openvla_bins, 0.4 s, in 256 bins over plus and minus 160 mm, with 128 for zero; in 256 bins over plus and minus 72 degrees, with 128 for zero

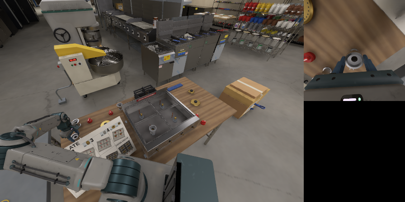R -579 270 860, -1 73 69, -10 68 -72, 54. Base. Head -78 44. Camera 857, 0 -72 -70

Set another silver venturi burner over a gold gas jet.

136 68 73 128 131 130 102 128 128 128 128 128
